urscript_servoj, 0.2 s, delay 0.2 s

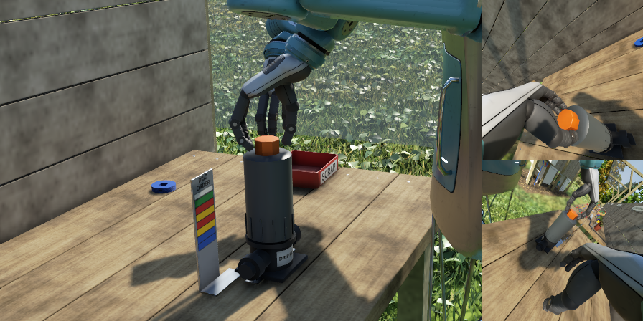R joints 80 71 -83 111 107 -54 -44, 423 -254 175, 0 0 -100, 26 97 0, 69, tips 15 5 125, 21 88 126, 4 89 125. L joints 106 7 -102 116 63 -97 125, 410 -6 224, 0 0 -100, -97 -26 0, 46, tips 15 -16 124, 21 -77 126, 4 -77 126. Torso joints 320. Base. Camera 262 1017 509, 18 -94 -30, -98 -17 -5
servoj([1.3934, 1.2389, -1.4507, 1.9424, 1.8591, -0.9503, -0.7625]) # right
rq_move(72) # right
set_thumb([0.015, 0.005, 0.125]) # right
set_index([0.021, 0.088, 0.126]) # right
set_middle([0.004, 0.089, 0.125]) # right
servoj([1.8544, 0.1186, -1.7791, 2.0318, 1.1028, -1.7012, 2.1808]) # left
rq_move(132) # left
set_thumb([0.015, -0.016, 0.124]) # left
set_index([0.021, -0.077, 0.126]) # left
set_middle([0.004, -0.077, 0.126]) # left
set_torso([0.320])
set_base([0.000, 0.000, 0.0000])

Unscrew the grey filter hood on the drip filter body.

rq_move(70) # right
set_thumb([0.015, 0.004, 0.125]) # right
set_index([0.021, 0.089, 0.126]) # right
servoj([1.8962, 0.4200, -1.8459, 2.1660, 0.9779, -1.0753, 1.3401]) # left
rq_move(131) # left
set_index([0.021, -0.078, 0.126]) # left
set_base([0.000, 0.000, -0.0001])
